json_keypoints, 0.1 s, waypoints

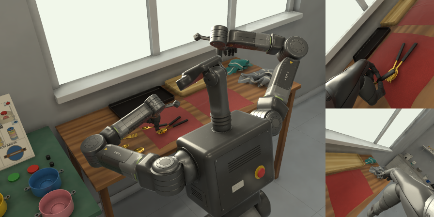R 449 -362 314, 10 -17 -98, 49 -85 20, 96, tips 15 -12 123, 21 106 124, 4 106 125, -13 107 122, -28 104 102. L 518 -6 49, 0 1 -100, -94 34 1, 2, tips 18 -34 106, 19 -57 108, 6 -45 63, -10 -43 56, -22 -41 51. Base. Camera -510 584 937, 71 -44 -55, -56 -83 -6
{"right": {"points": [436.8, -341.7, 431.2, 420.3, -313.2, 302.0, 477.2, -411.7, 325.1], "thumb": [15.0, -12.0, 123.1], "index": [21.1, 105.6, 124.2], "middle": [4.0, 106.3, 125.3], "ring": [-12.5, 106.7, 121.6], "little": [-28.2, 104.4, 102.2]}, "left": {"points": [518.8, -6.5, 169.3, 508.1, -2.1, 49.4, 528.7, -9.4, 49.3], "thumb": [17.8, -34.0, 106.1], "index": [18.7, -57.1, 107.7], "middle": [6.3, -44.7, 62.6], "ring": [-10.2, -43.1, 55.9], "little": [-21.7, -41.5, 51.2]}, "base": [0.0, 0.0, 0.000]}

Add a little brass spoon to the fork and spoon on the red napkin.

{"right": {"points": [436.4, -341.8, 431.2, 420.1, -312.8, 302.1, 477.3, -411.2, 325.0]}, "left": {"points": [518.0, -42.7, 169.3, 508.0, -39.7, 49.3, 528.2, -43.9, 49.3], "thumb": [18.4, -38.4, 104.2], "index": [19.5, -52.5, 105.5], "middle": [6.4, -44.7, 62.5], "ring": [-10.5, -42.6, 56.1], "little": [-21.0, -40.5, 52.1]}, "base": [-0.4, -0.5, 0.000]}
